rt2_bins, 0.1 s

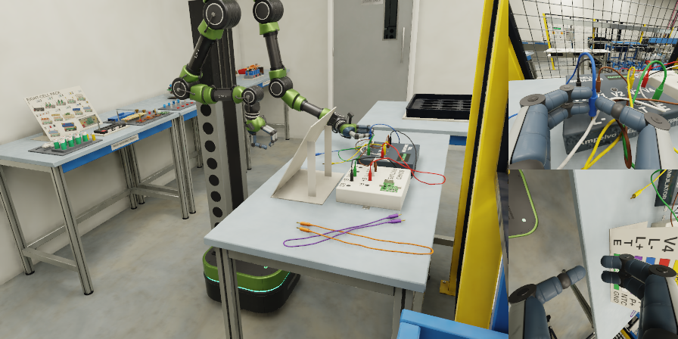R 257 -223 960, 55 0 -84, 84 0 55, 19, tips 0 -18 129, 12 18 131, -12 17 131. L 633 60 958, 96 -25 -8, -25 -97 -5, 4, tips 0 11 127, 12 -10 130, -12 -11 130. Base. Camera 978 -1717 1505, -44 82 -36, 89 45 -7

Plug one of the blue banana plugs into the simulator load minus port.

0 128 128 128 128 128 128 217 128 128 128 128 128 128 128 128 128 124 128 128 128 128 128 255 128 128 128 128 128 128 128 128 128 128 128 128
